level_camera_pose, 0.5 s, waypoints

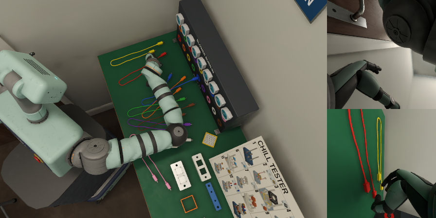R -31 1033 598, 50 77 40, -62 0 78, 15, tips 14 20 90, 14 58 92, 5 37 63. L -520 874 485, 69 -72 5, 62 55 -56, 81, tips 13 10 103, 18 -89 104, 3 -90 105. Base. Camera 1875, 0 95 31, 100 0 0
R492758399550577540438500578015t500500500i500500500m500500500 L370718371569428505562555444081t500500500i500500500m500500500 B500500500

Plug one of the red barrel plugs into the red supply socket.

R492768399552577537442499582015t501500500
